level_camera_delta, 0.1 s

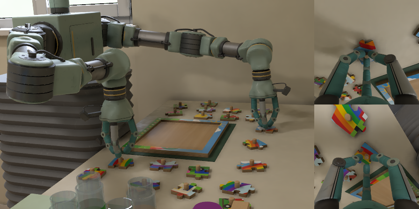R -125 397 1083, 1 100 0, 10 0 100, 22, tips 0 -19 147, 17 9 146, -17 10 146. L 343 414 1328, 8 100 -4, -34 -1 -94, 8, tips 0 12 147, 10 -6 148, -11 -6 148. Base. Camera 439, -1 24 97, 100 5 0

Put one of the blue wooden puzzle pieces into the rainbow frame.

R500500500500500500501t500500500i500500500m500500500 L498481499500496500492t500492495i488507492m511506493
